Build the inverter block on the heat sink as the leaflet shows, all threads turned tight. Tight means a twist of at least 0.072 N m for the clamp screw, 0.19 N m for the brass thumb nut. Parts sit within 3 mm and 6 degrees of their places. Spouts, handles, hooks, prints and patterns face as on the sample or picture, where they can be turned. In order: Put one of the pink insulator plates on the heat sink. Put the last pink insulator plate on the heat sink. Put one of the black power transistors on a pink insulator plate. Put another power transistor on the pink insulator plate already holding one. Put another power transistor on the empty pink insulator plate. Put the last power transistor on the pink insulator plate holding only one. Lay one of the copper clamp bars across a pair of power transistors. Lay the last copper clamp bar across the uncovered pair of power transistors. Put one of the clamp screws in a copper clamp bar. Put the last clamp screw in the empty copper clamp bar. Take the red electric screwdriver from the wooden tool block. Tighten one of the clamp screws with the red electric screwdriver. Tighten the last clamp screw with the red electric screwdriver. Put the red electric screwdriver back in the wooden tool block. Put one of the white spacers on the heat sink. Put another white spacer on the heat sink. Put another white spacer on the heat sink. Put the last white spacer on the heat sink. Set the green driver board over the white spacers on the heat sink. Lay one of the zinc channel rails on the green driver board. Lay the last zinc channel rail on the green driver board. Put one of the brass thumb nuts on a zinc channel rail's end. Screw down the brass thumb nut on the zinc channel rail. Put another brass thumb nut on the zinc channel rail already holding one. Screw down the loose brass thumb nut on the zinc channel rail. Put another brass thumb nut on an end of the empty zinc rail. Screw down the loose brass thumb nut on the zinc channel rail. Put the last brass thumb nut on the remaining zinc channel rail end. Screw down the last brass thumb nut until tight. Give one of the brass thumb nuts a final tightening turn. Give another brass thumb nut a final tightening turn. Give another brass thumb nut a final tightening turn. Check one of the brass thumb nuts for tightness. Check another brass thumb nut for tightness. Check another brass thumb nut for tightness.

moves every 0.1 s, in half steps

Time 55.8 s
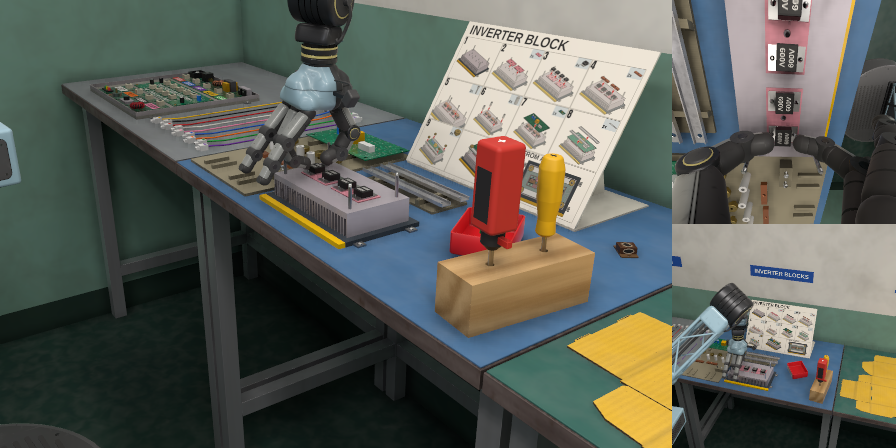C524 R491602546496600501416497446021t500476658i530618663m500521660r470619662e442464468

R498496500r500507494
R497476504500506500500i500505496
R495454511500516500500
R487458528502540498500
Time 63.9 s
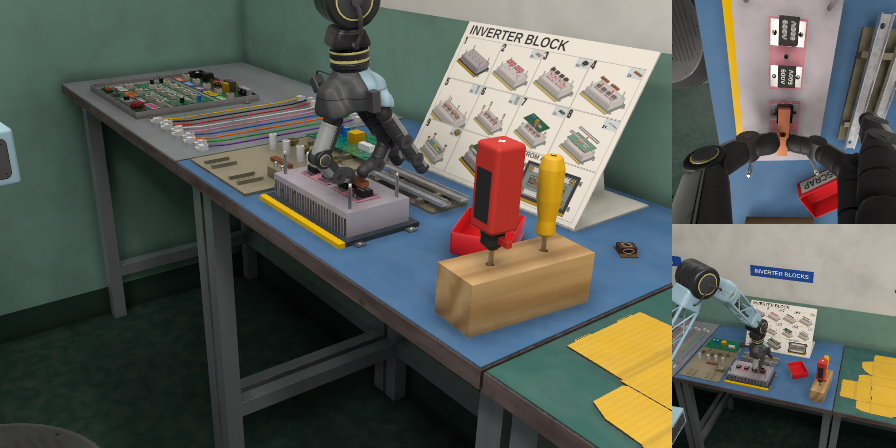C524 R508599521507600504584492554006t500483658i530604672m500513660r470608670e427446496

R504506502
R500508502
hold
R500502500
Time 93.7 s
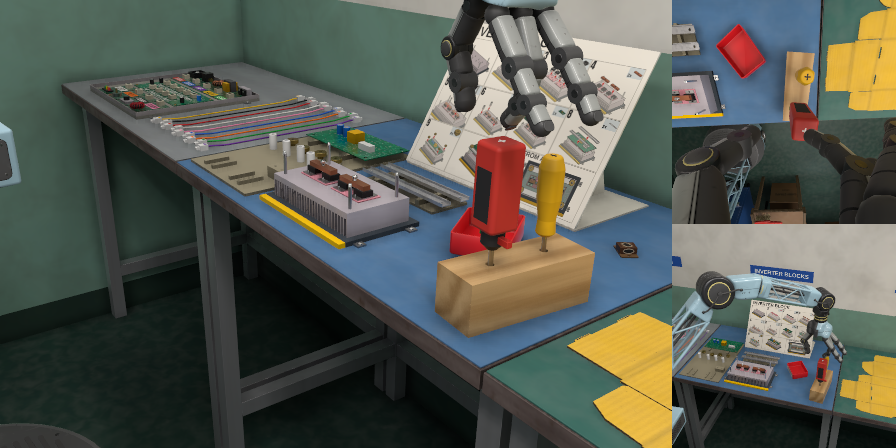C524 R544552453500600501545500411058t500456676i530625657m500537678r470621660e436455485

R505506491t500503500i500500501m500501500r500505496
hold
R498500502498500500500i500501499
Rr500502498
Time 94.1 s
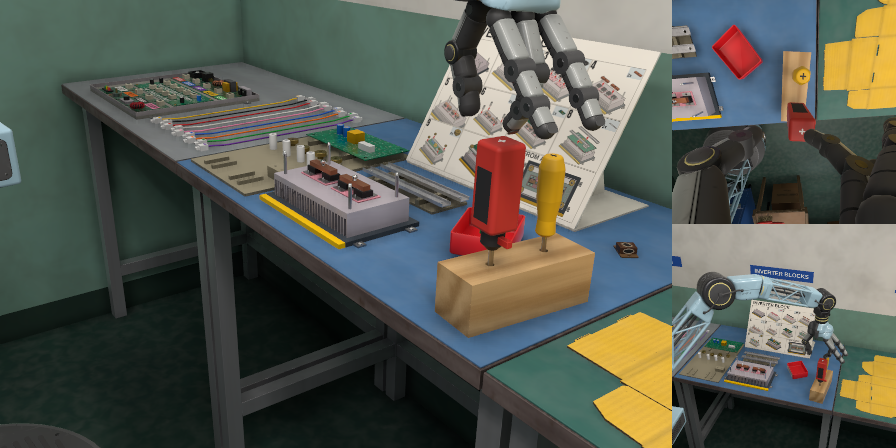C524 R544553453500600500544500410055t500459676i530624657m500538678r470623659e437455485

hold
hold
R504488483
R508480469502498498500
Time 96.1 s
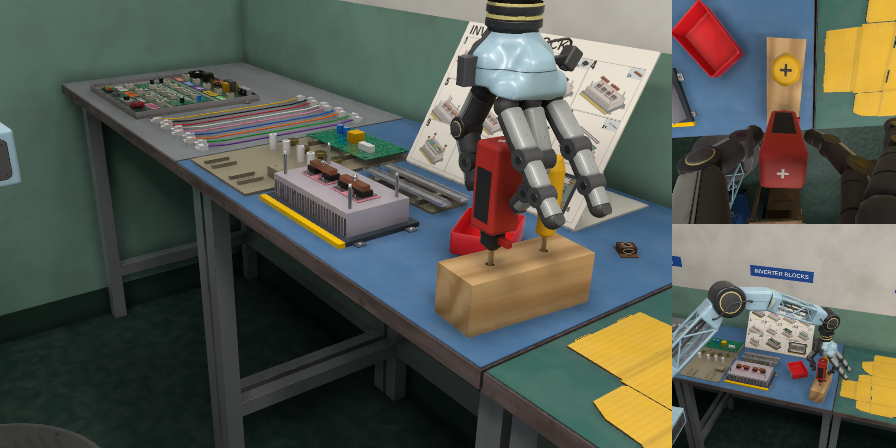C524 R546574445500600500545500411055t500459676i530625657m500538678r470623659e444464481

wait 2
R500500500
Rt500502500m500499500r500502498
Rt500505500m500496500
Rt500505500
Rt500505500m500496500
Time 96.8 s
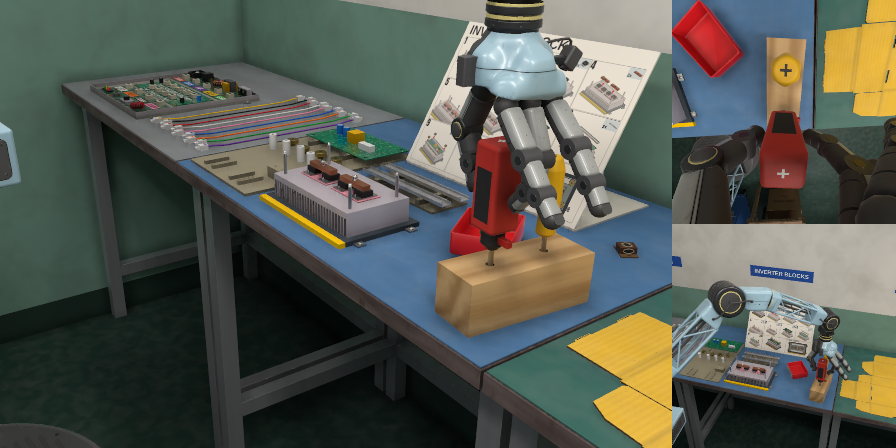C524 R546574445500600500545500410048t500463676i530625657m500535678r470622659e444464481

Rt500505500m500496500
Rt500505500m500496500
Rt500505500m500496501
Rt500501500m500496501
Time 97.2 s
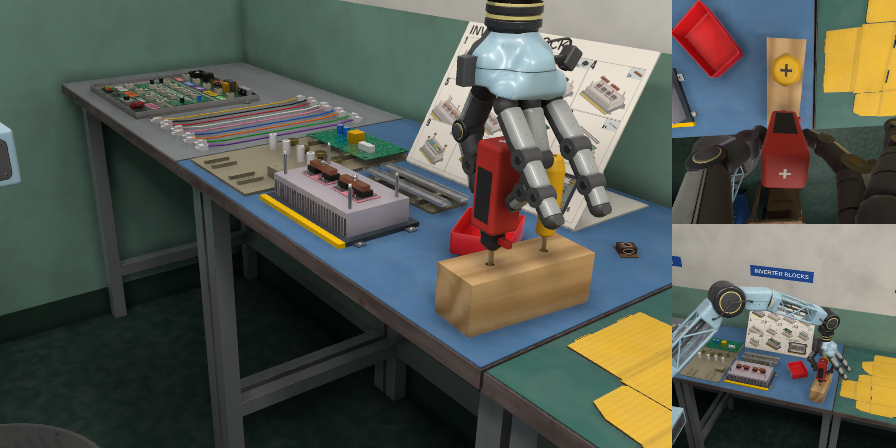C524 R546574445500600500545500410039t500468676i530625657m500530679r470622659e444464481

Rt500499500m500499500
Rt500511497i500497503m500484495r500501499
Rt500523492i500494505m500469487r500497502
Rt500531488i500493506m500458480r500494505
R500494500i500492506r500492506
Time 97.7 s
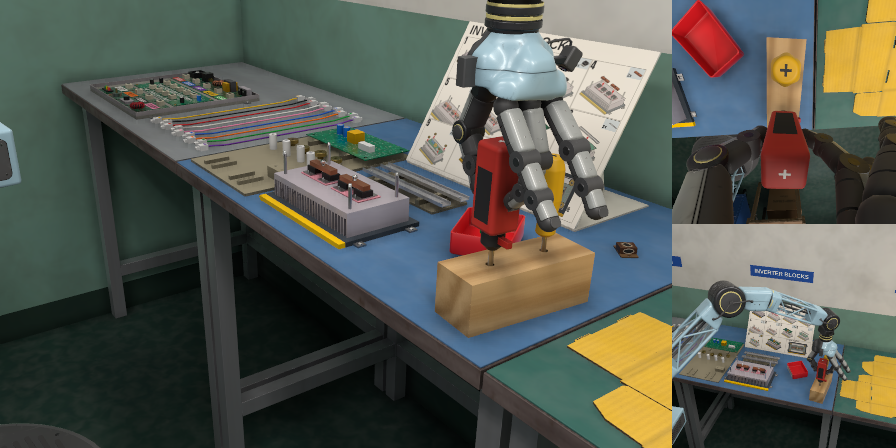C524 R546574445500600500545500410035t500470675i530620661m500528677r470616664e444464481

R500470500t500530488i500492506m500458480r500494504
R500440500i500492506r500496503
R498410500i500492505
R497396506i500492505r500502499
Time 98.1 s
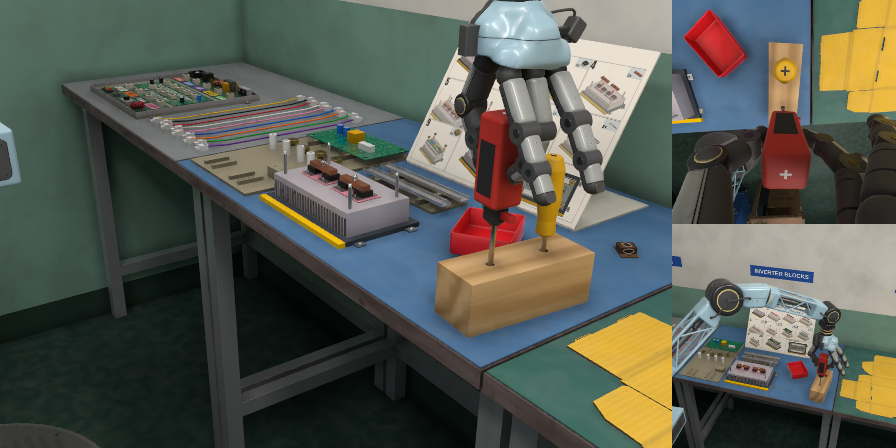C524 R546563445500600500545500410035t500470675i530610668m500528677r470608671e441461481

R484408532i500492505
R467434564i500492505r500499500
R452466588i500492504m500457480
R447488597i500494503r500498501
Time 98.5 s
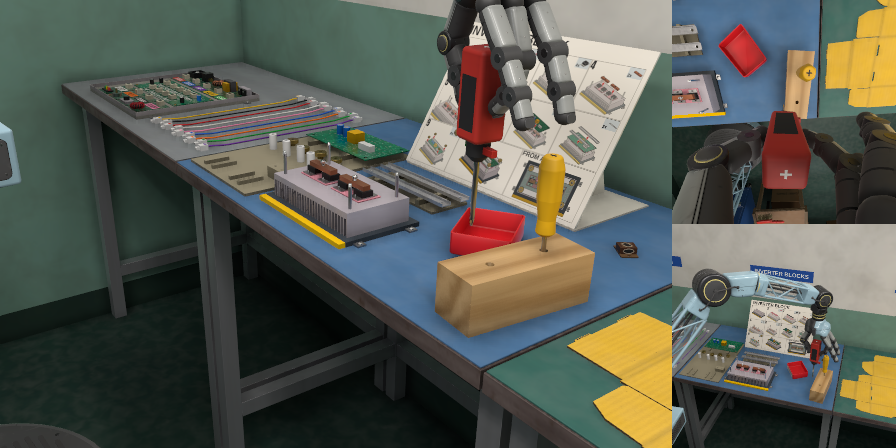C524 R540549457501600500545499411035t500470675i530600674m500528677r470607671e432451488

R446498601i500495502r500495503e448454540
R448498603i500496502r500494503e450458538
R446496601500500502500e452462538
R446496601r500496502
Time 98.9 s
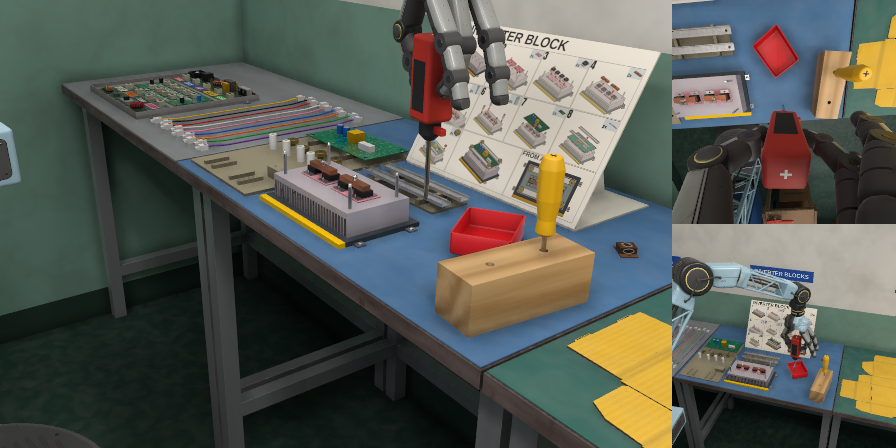C524 R530549476501600500544499410035t500470675i530595676m500528677r470602673e421441497

R446496601r500496502
R446498601
R448498601
R448498601500500502500r500497501
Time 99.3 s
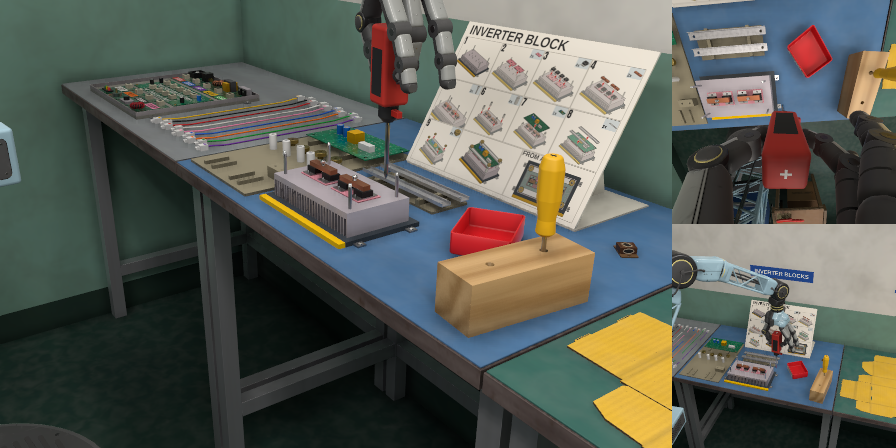C524 R517549501500600500544500410035t500470675i530594677m500528677r470598675e410435504

R448496601
R446496601
R446498601
R448498601500500502500
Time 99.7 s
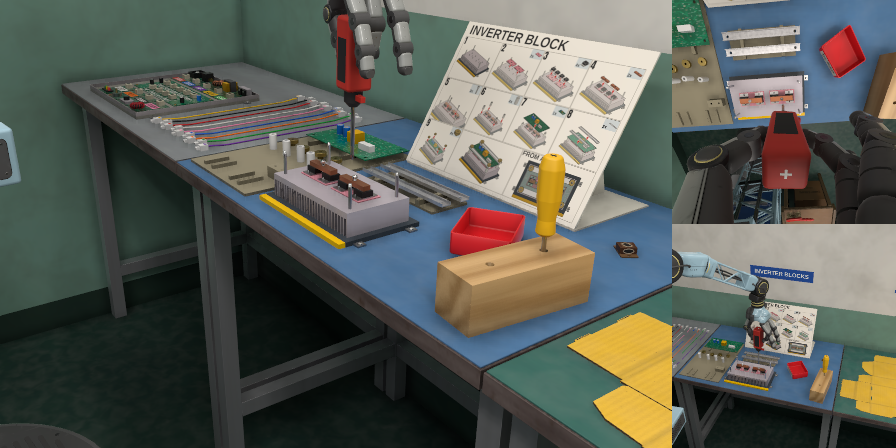C524 R505549522500600499544500410035t500470675i530594677m500528677r470595676e401431510

R449498599
R454500588
R467512560
R484520532500500500500
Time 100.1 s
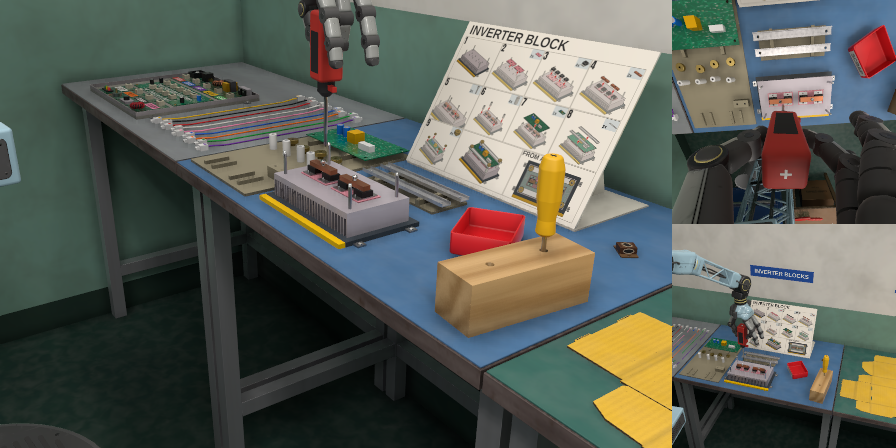C524 R496550540499600499544499410035t500470675i530594677m500528677r470595676e396429515

R495516511
R498504502
hold
hold
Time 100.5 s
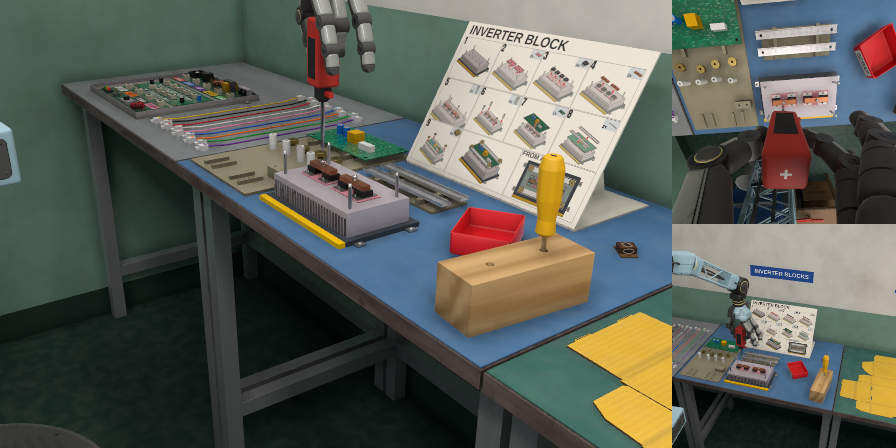C524 R495553542499600499544499410035t500470675i530594677m500528677r470595676e397430516

R500506498500500498500
R498514498498500496500
R498516500
R498512500
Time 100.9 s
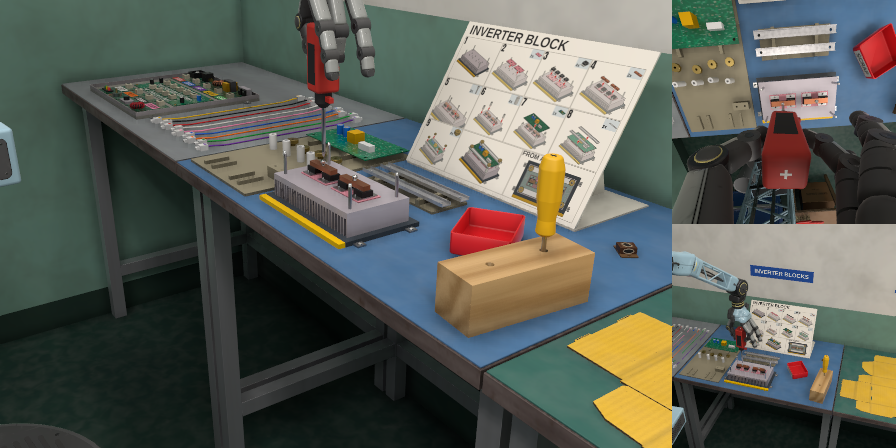C524 R495555542501600498544498410035t500470675i530594677m500528677r470595676e397430517

R498510498
R500508498
R500508500
R500510500
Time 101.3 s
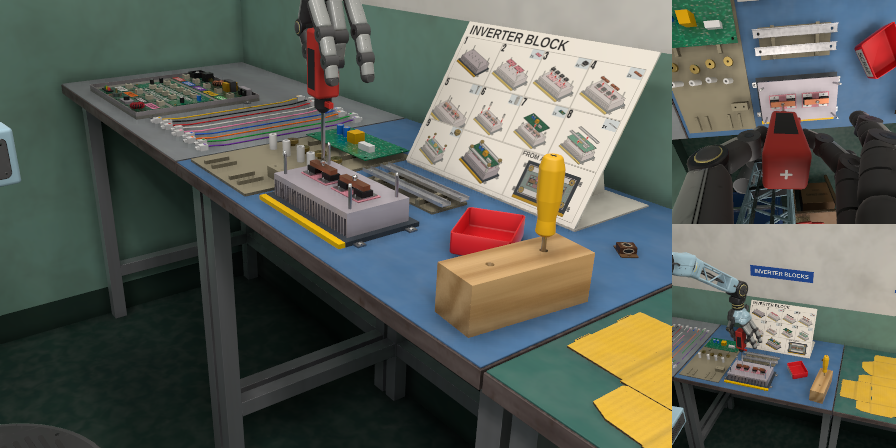C524 R495557542501600498544498410035t500470675i530594677m500529677r470595676e397430517

R500510500
R500510500
hold
hold
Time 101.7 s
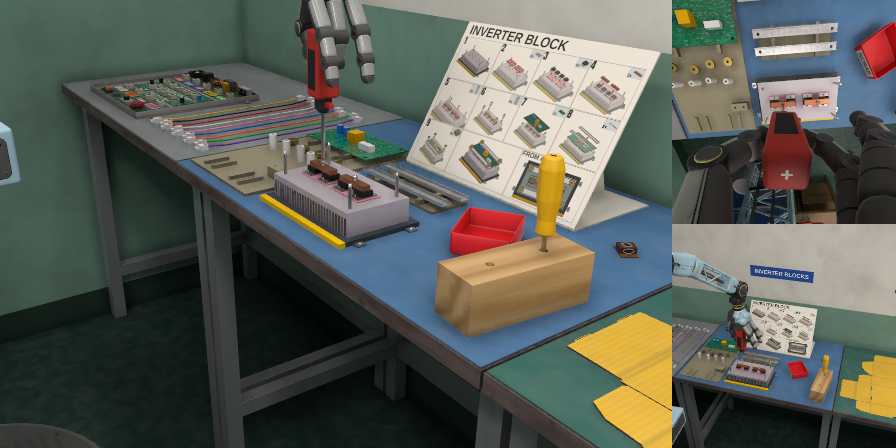C524 R495557542501600498544498410034t500471675i530594677m500529677r470595676e398430517

R500510500
Rt500528489r500499500
hold
hold
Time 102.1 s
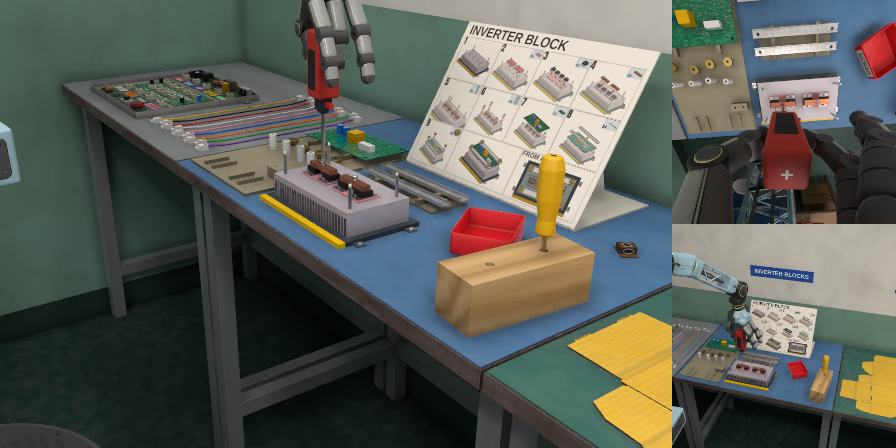C524 R495557542501600498544498410034t500471675i530594677m500529677r470594676e398430517

hold
hold
hold
hold
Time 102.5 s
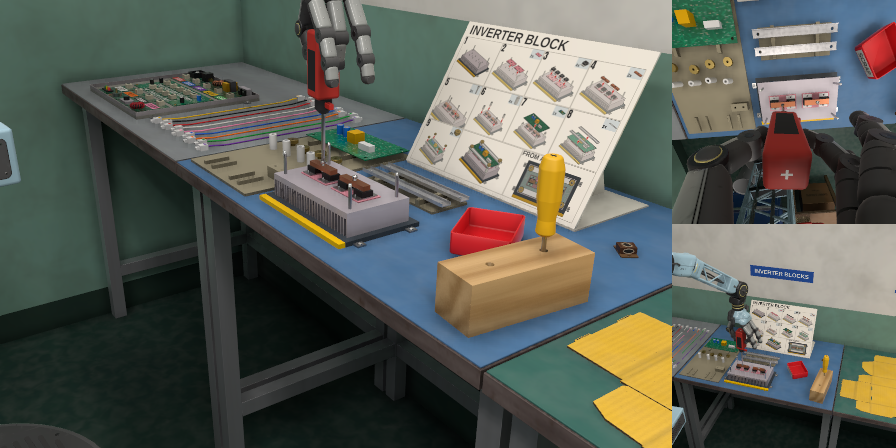C524 R495557542501600498544498410035t500471675i530594677m500529677r470594676e398430517

R498510500
hold
hold
hold
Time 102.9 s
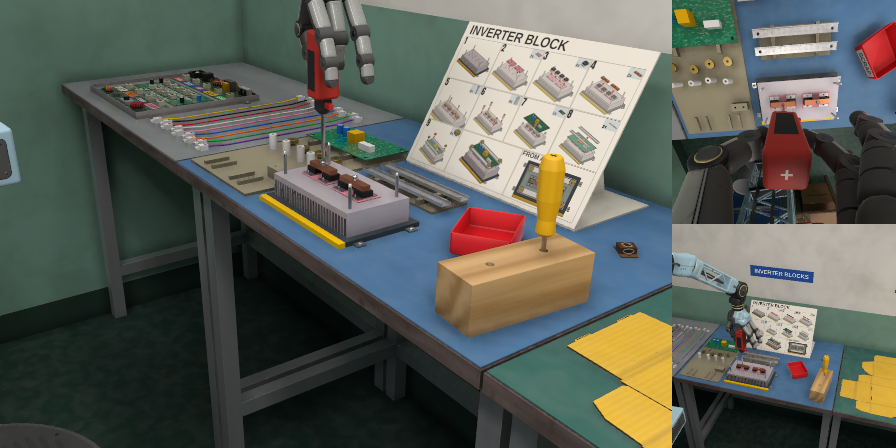C524 R494558542501600498544498410034t500471675i530594677m500529677r470594676e398430517

hold
hold
hold
hold
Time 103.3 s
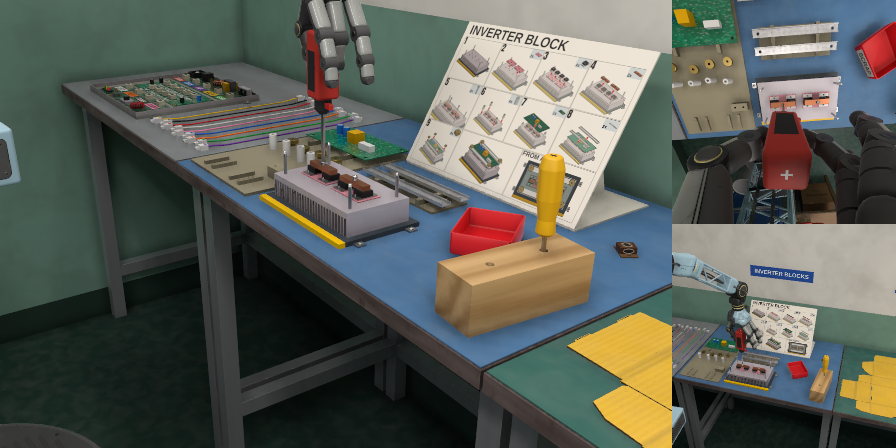C524 R494558542501600498544498410035t500471675i530594677m500529677r470594676e398430517

hold
R500508500
hold
R500508500
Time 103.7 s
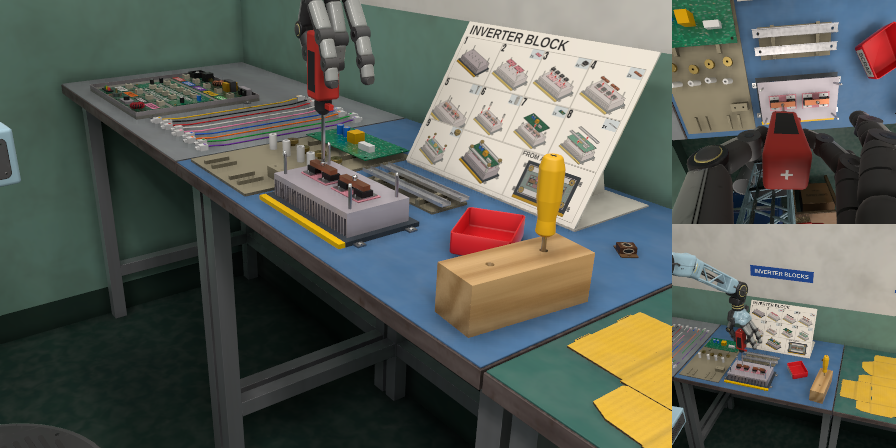C524 R495558542501600498544498410035t500471675i530594677m500529677r470594676e398430517

hold
hold
hold
R500508500
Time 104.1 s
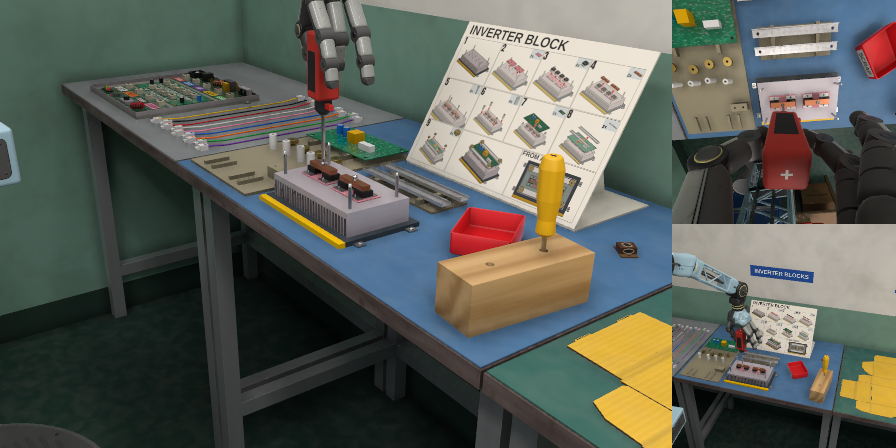C524 R495558542501600498544498410035t500471675i530594677m500529677r470594676e398430517

hold
hold
R498508500
hold
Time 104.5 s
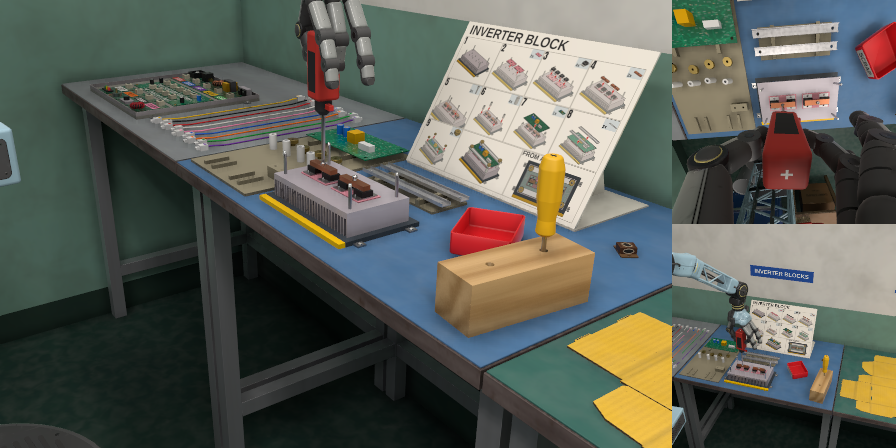C524 R495558542501600498544498410035t500471675i530594677m500529677r470594676e398430517

hold
R500508500
hold
hold
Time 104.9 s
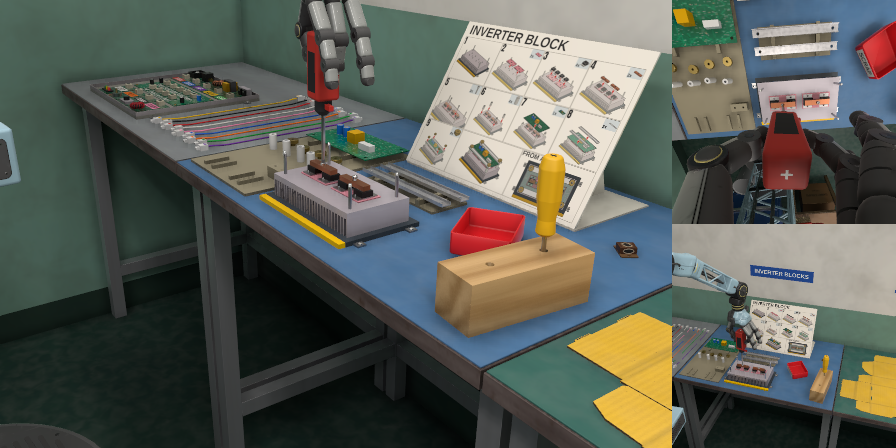C524 R495558542501600498544498410035t500471675i530594677m500529677r470594676e398430517

hold
hold
hold
hold
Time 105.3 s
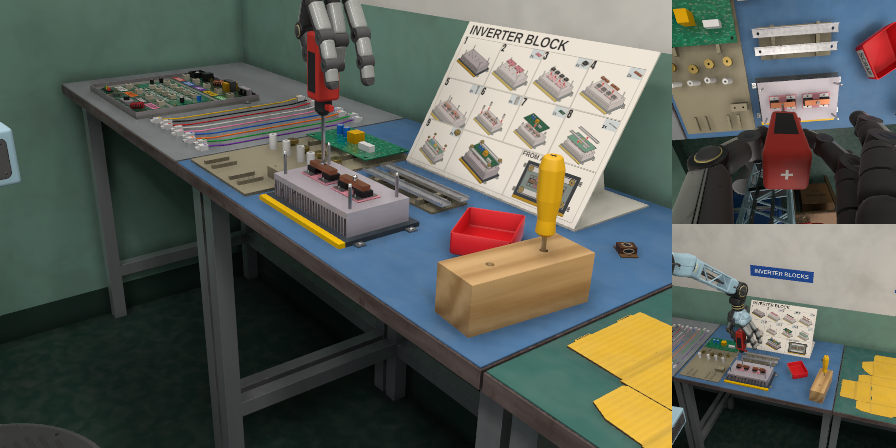C524 R495558542501600498545498410035t500471675i530594677m500529677r470594676e398430517

hold
R500508500
hold
hold
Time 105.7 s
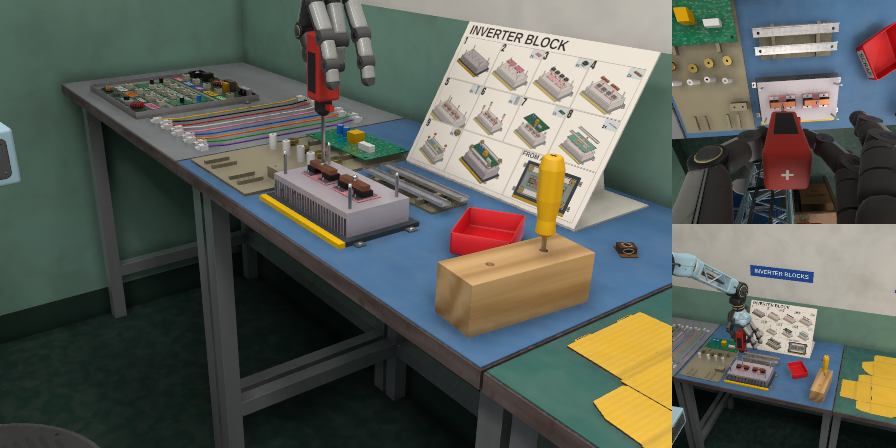C524 R495558541501600498545498411035t500471675i530594677m500529677r470594676e398430517

hold
hold
R498504502500496500500
R496502500500488500500
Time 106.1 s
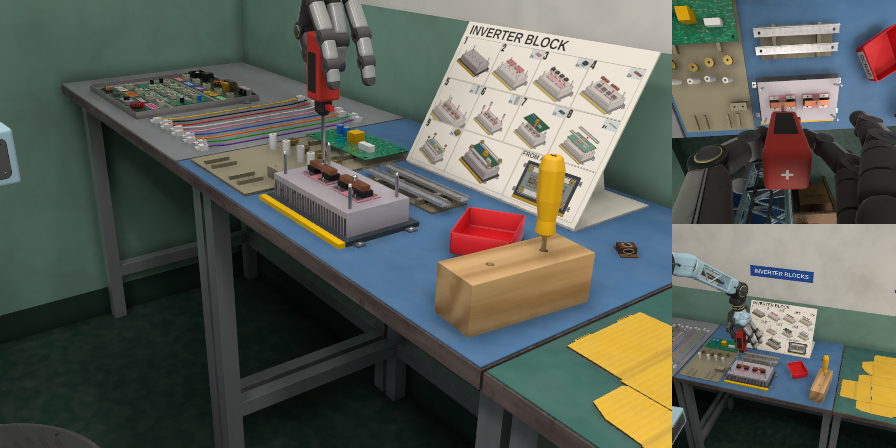C524 R495558542501600498548498412035t500471675i530594677m500529677r470594676e398430517

R496500500500490500500
R498498500500496500500
R500488500
R502476498
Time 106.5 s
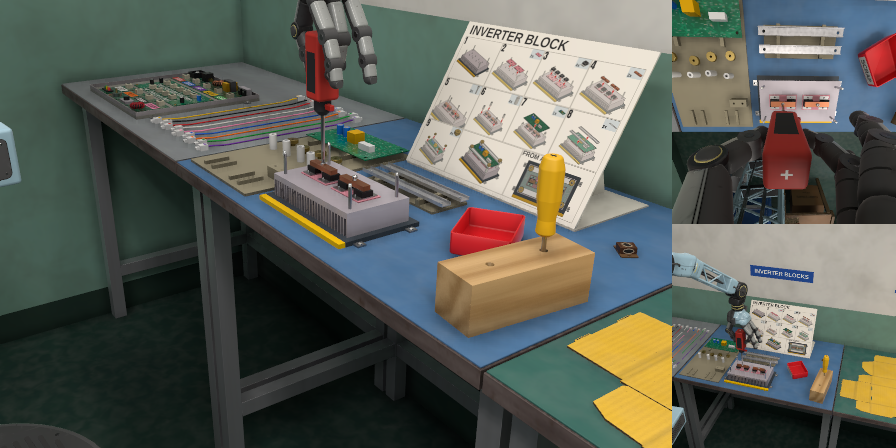C524 R494558542501600498552497414035t500471675i530594677m500529678r470594676e397430516

R505466491m500456478
R514464480500502500500
R528472460500506502500
R541480441500508502500
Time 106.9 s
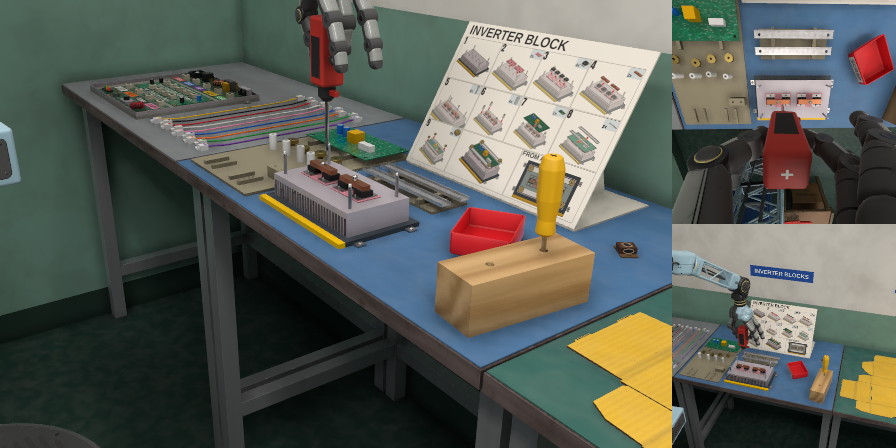C524 R497551537501600498550498413035t500471675i530594677m500529678r470594676e397429515

R548490430500510502500e532512480
R546498430500510500500
R532510450498506500500
R517518474
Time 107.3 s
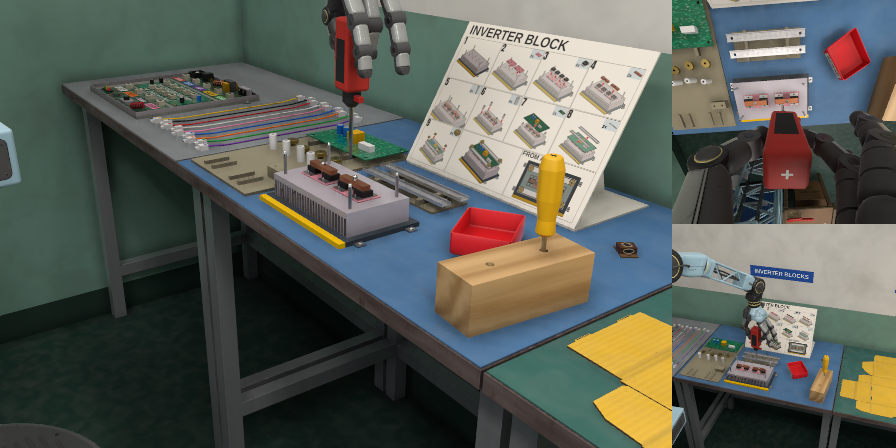C524 R507551524500600498545498410035t500471675i530594677m500529678r470594676e403432511

R507514491
R502504496
hold
hold
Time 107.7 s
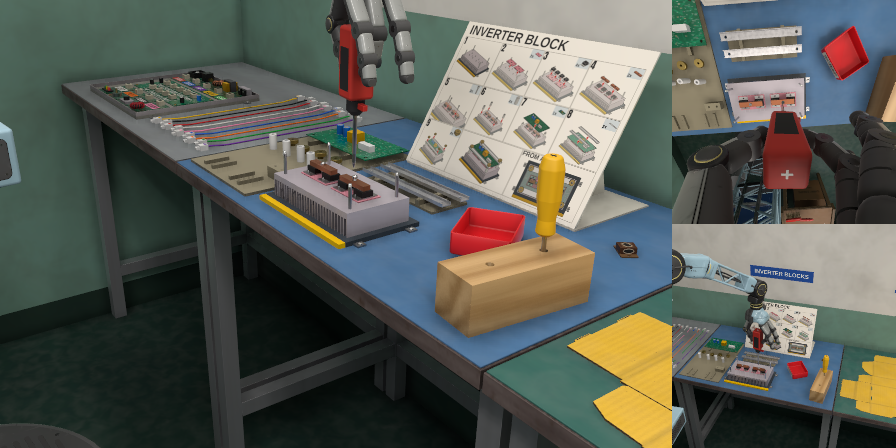C524 R507553522500600497544498410035t500471675i530594677m500529678r470594676e405433511

hold
hold
R498506500500500498500
R498514498500500496500
R498514498
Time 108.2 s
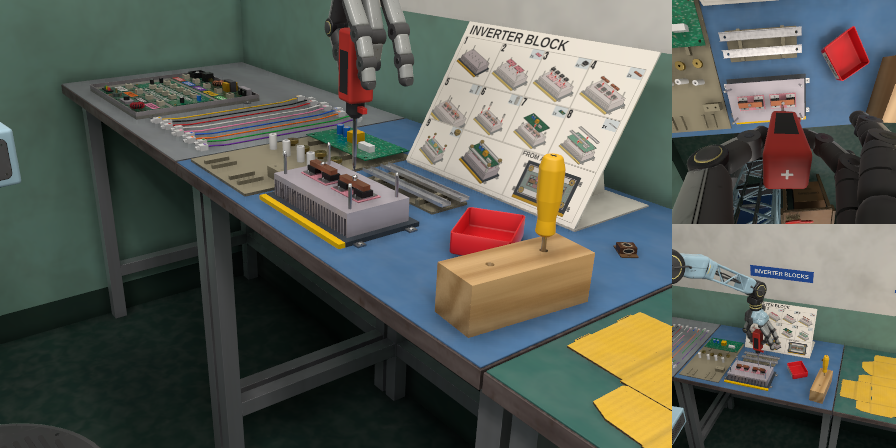C524 R507555522501600497544497410035t500471675i530594677m500529678r470594676e404433512

R500508500
R500508500
R500508500
R500508500
